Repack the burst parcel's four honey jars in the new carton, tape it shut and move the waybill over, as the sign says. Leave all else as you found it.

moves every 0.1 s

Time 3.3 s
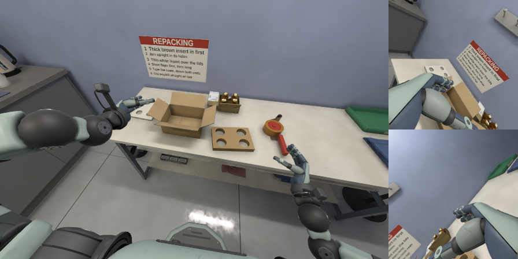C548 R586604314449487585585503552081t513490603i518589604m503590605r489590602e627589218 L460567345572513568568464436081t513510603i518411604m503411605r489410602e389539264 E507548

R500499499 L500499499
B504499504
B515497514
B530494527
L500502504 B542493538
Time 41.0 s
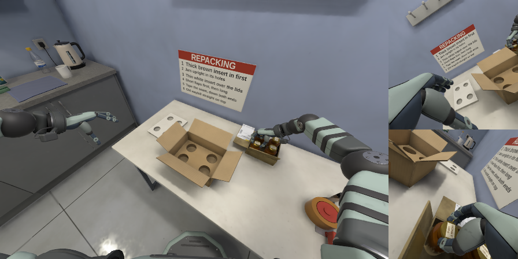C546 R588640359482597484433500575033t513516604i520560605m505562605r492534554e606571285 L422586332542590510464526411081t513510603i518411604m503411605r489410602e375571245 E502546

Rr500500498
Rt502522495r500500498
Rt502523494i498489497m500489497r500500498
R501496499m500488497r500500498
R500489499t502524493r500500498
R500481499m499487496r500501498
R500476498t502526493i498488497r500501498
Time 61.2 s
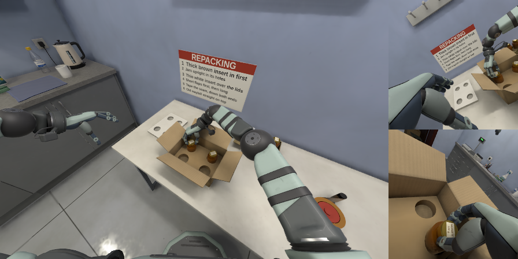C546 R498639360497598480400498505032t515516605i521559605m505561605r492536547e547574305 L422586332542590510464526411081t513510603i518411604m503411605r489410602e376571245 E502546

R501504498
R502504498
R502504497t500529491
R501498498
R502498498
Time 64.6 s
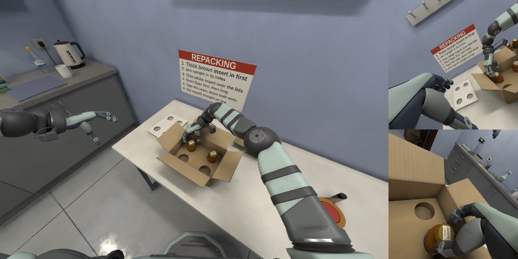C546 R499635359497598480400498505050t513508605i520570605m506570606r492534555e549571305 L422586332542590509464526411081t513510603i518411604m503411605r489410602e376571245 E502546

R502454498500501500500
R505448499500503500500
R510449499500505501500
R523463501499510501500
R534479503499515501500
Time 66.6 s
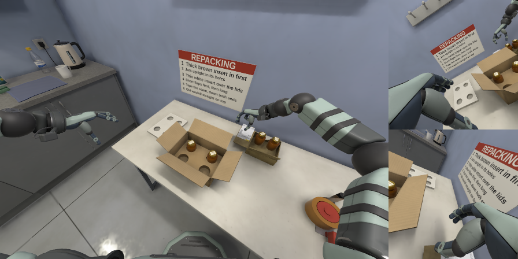C546 R565614369470595493465495593051t513508605i520571605m506572606r492534555e606563284 L422586332542590510464526411081t513510603i518411604m503411605r489410602e375571245 E502546

R539502504499518501500
R539502504499518502500
R538503504499519502500
R538503504499519501500
R538502504499518501500
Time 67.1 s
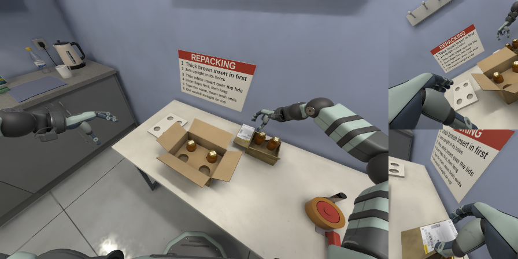C546 R583615372467594501495497600051t513508605i520571605m506572606r492534555e611564279 L422586333542590510464526411081t513510603i518411604m503411605r489410602e375571245 E502546

R537502504499518501500
R537503503499519501500
R537507503499518501500e501509501
R534513503499517501500e500510502
R521527502499511501500e500513502
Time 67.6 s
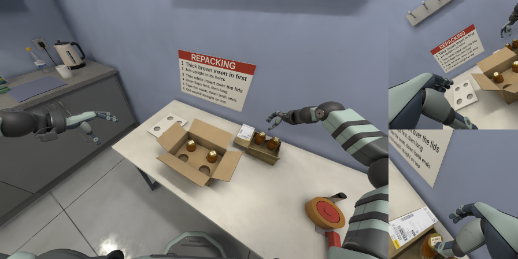C546 R604620375466593511530500595051t513508605i520571605m506572606r492534555e613567278 L422586333542590510464526411081t513510603i518411604m503411605r489410602e375571246 E502546

R508537500e499516503
R501534499e499515503
R500523499e499513503
R500511499e500506502
Re499504502
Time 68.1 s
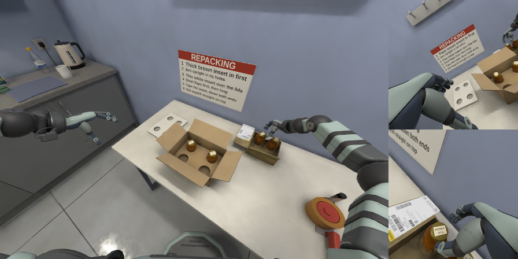C546 R605634375466593511531500595051t513508605i520571605m506572606r492534555e613573278 L422586332542590510464526411081t513510603i518411604m503411605r489410602e375571245 E502546

hold
hold
R495501501
R492503502
R493508501
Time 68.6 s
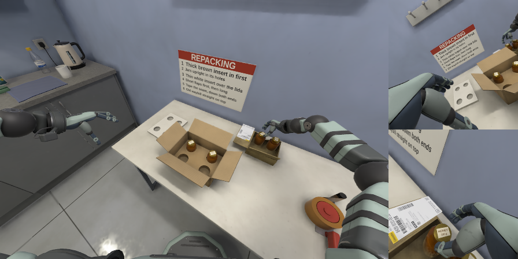C546 R603635376466593511531500595051t513508605i520571605m506572606r492534555e612574279 L422586333542590510464526411081t513510603i518411604m503411605r489410602e375571245 E502546

R498512500
R500513499
R500511499
R500506498
hold
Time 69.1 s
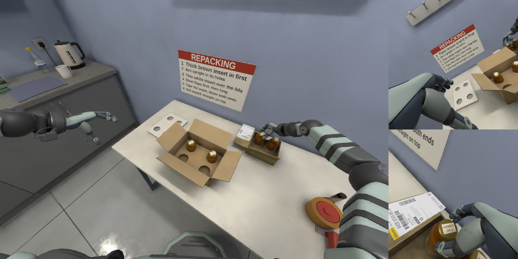C546 R602640376466593511531500595051t513508605i520571605m506572606r492534555e611577280 L422586332542590510464526411081t513510603i518411604m503411605r489410602e375571245 E502546

hold
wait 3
R500499500
hold
R499499500
hold
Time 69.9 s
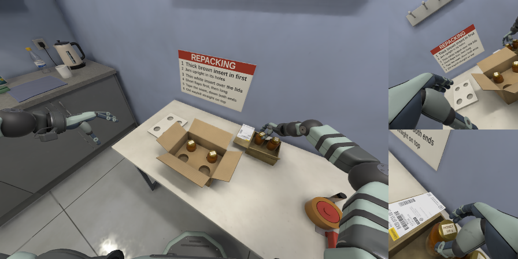C546 R602640376466593511531500595051t513508605i520571605m506572606r492534555e611577280 L422586333542590510464526411081t513510603i518411604m503411605r489410602e375571245 E502546

hold
Rt500502500i500498500m500498500
Rt500505500i500495500m500495500
Rm500495500
Rt500505500i500495500m500494500
Rt500504500i500495500m500494500
Rt499504500i500495500m500494500
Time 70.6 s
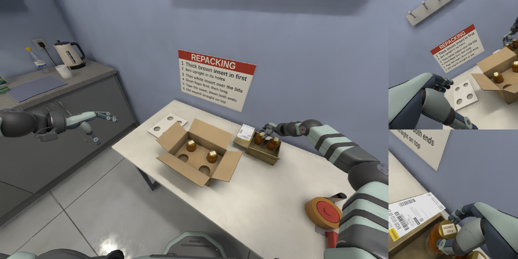C546 R602640376466593511531500595039t513513605i520565605m506565606r492534555e611577280 L422586333542590510464526411081t513510603i518411604m503411605r489410602e375571245 E502546

Rt499504500i500495500m500494500
Rt500499500i500495500m500499500
Rt500506499i500497499m500496498
Rt501517497i499493499m499492497r500500498
Rt502528492i499489497m499487495
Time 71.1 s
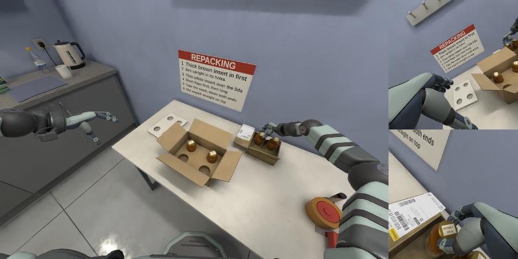C546 R602640376466593511531500595034t513515604i520561605m505562605r492534554e611577280 L422586333542590510464526411081t513510603i518411604m503411605r489410602e375571245 E502546

Rt503529491i498487497m499487495r500500498
Rt503529491i498486496m500485495r500500498
Rr500500498
Ri499485496r500500498
Rr500500498
hold
R500498499t502529491r500500498
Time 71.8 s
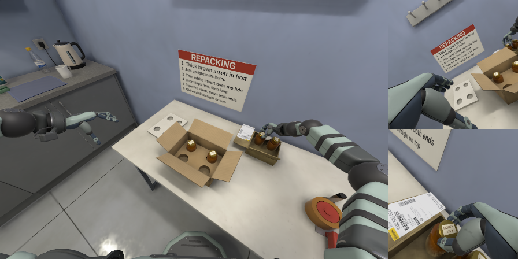C546 R602640376466593511531500595033t513516604i521561605m505561605r492534550e611577280 L422586333542590510464526411081t513510603i518411604m503411605r489410602e375571245 E502546

R500492499
R500485499
R500478499r500501498
R500472498
R500461499
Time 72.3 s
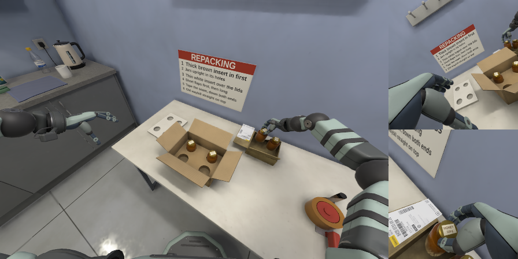C546 R602630376466593511531500595033t512516604i521561605m505561605r492535548e612573279 L422586332542590510464526411081t513510603i518411604m503411605r489410602e375571245 E502546

R500451499
R498445498t503529491r500501499
R495445496500499500500
R486449491500496500500
R475457484500493500500
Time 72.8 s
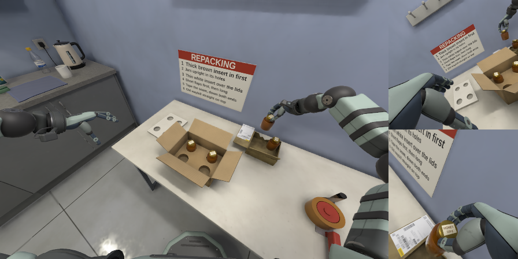C546 R598603374466593510528500596033t512516604i521561605m505561605r492536547e611560278 L422586332542590510464526411081t513510603i518411604m503411605r489410602e375571245 E502546

R465471478500491500500e505493491
R458485474500489500500
R455496472500488500500
R454499471500488500500
R453501471500488501500
